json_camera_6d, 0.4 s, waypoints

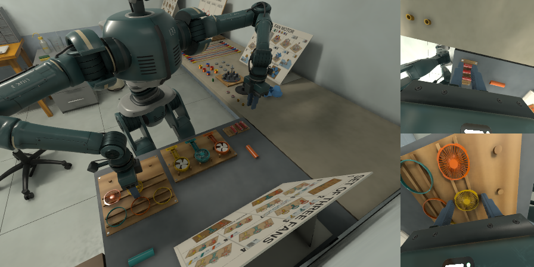R -228 182 656, 2 72 69, -40 -63 67, 63. L 231 -129 852, 1 72 69, 46 61 -64, 19. Base. Camera 592, -2 -72 -69
{"right": {"position": [-0.228, 0.182, 0.656], "rotation": [-0.915, 0.296, -0.275, -0.403, -0.628, 0.665], "gripper": 0.063}, "left": {"position": [0.231, -0.129, 0.852], "rotation": [0.886, -0.325, 0.332, 0.464, 0.609, -0.643], "gripper": 0.019}, "base": [0.000, 0.000, 0.000]}

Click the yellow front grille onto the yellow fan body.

{"right": {"position": [-0.228, 0.182, 0.656], "rotation": [-0.918, 0.290, -0.270, -0.395, -0.631, 0.667], "gripper": 0.049}, "left": {"position": [0.231, -0.129, 0.852], "rotation": [0.885, -0.329, 0.329, 0.465, 0.612, -0.640], "gripper": 0.019}, "base": [0.000, 0.000, 0.000]}
